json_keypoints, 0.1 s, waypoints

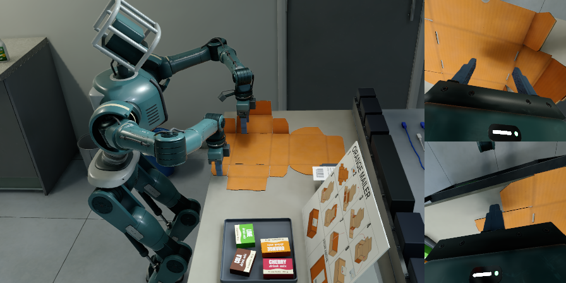R 367 -144 29, 1 1 -100, 3 100 1, 0. L 447 101 81, 0 0 -100, 3 100 0, 80. Base. Camera 596 -1465 1001, -15 83 -53, 99 13 -9
{"right": {"points": [366.0, -144.6, 148.8, 367.1, -153.9, 28.7, 367.7, -134.0, 28.8]}, "left": {"points": [446.7, 101.3, 201.2, 448.4, 150.8, 81.0, 445.6, 50.7, 81.4]}, "base": [0.0, 0.0, 0.000]}

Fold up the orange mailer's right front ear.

{"right": {"points": [365.3, -142.0, 132.2, 365.6, -152.3, 12.2, 366.3, -131.5, 12.2]}, "left": {"points": [447.8, 106.4, 144.2, 449.1, 148.8, 21.3, 446.2, 48.9, 27.7]}, "base": [-0.1, 0.1, 0.000]}
